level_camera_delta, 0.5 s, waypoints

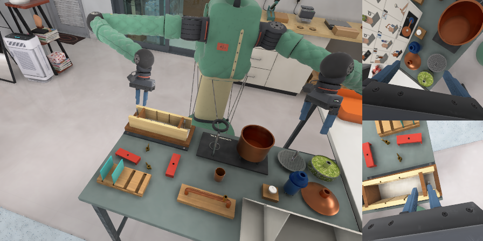R -160 613 762, -10 94 -32, -96 0 28, 25. L 516 481 522, -4 94 -34, -3 34 94, 110. Base. Camera 1525, 4 69 73, 100 -6 0

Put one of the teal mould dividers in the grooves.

R437501309500500500500 L500500499500500500500 B500500500
